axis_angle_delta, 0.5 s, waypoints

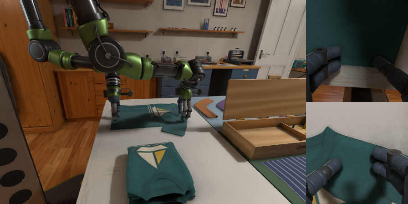R 542 -328 29, 0 0 -100, -54 -84 0, 44, tips 0 -31 146, 12 30 147, -12 30 147. L 268 -148 28, 0 0 -100, -54 -84 0, 45, tips 0 32 146, 12 -30 147, -12 -31 147. Base. Camera -39 -719 362, 64 67 -37, 73 -68 3

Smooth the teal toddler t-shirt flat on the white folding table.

right position: 0.0 0.0 -1.0; rotation: -0.70 -0.70 0.14 0.1; thumb: 0.0 0.0 0.0; index: 0.0 0.0 0.0; middle: 0.0 0.0 0.0
left position: 0.0 0.0 -1.0; rotation: 0.34 -0.58 -0.74 0.3; gripper: 4.5; thumb: 0.0 0.0 0.0; index: 0.0 0.0 0.0; middle: 0.0 0.0 0.0
